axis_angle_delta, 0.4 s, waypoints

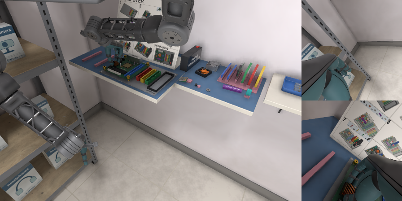R 437 41 915, -3 0 -100, 92 -39 -2, 21, tips 15 29 124, 24 66 125, 7 64 125, -10 43 56. L 75 111 632, -1 0 -100, -88 -48 1, 96, tips 15 12 123, 21 -106 124, 4 -106 125, -13 -107 122. Camera -371 -267 1364, 76 11 -64, 15 -99 0

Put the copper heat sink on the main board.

right position: 0.0 0.1 0.0; rotation: 0.77 -0.62 0.12 0.6; gripper: 3.5; thumb: 0.0 -0.8 0.0; index: 0.0 0.7 0.0; middle: 0.0 0.7 0.0; ring: 0.0 -0.2 0.4
left position: -0.1 0.0 0.0
